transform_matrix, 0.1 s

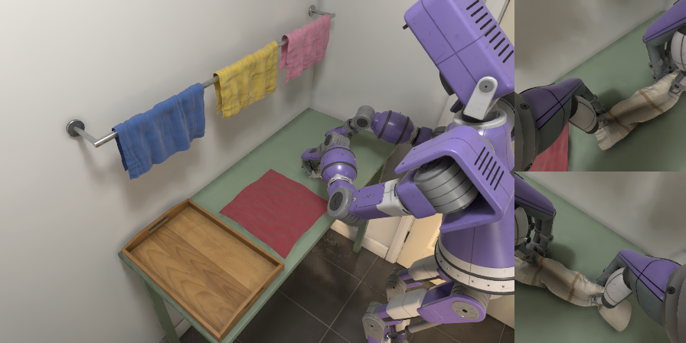R 518 -241 19, -5 9 -99, 100 -1 -6, 9, tips 14 28 125, 21 52 126, 4 52 126, -12 47 121. L 518 -101 18, -5 -9 -99, -100 1 5, 0, tips 16 -38 123, 22 -52 125, 4 -50 125, -13 -47 121. Base. Camera -2 832 972, 49 -55 -68, -76 -65 -2
right matrix: 0.018 0.998 -0.055 0.518 0.996 -0.013 0.088 -0.241 0.087 -0.056 -0.995 0.019; gripper: 0.009; thumb: 0.014 0.028 0.125; index: 0.021 0.052 0.126; middle: 0.004 0.052 0.126; ring: -0.012 0.047 0.121
left matrix: -0.003 -0.999 -0.048 0.518 -0.996 0.007 -0.088 -0.101 0.088 0.047 -0.995 0.018; gripper: 0.000; thumb: 0.016 -0.038 0.123; index: 0.022 -0.052 0.125; middle: 0.004 -0.050 0.125; ring: -0.013 -0.047 0.121
base: 0.000 0.000 0.000

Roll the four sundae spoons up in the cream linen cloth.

right matrix: 0.018 0.998 -0.057 0.518 0.996 -0.013 0.088 -0.241 0.087 -0.058 -0.995 0.019; gripper: 0.000; thumb: 0.016 0.044 0.121; index: 0.020 0.041 0.122; middle: 0.004 0.047 0.124
left matrix: -0.003 -0.999 -0.047 0.518 -0.996 0.007 -0.088 -0.101 0.088 0.047 -0.995 0.017; gripper: 0.001; thumb: 0.016 -0.046 0.121; index: 0.020 -0.046 0.123; middle: 0.004 -0.048 0.124
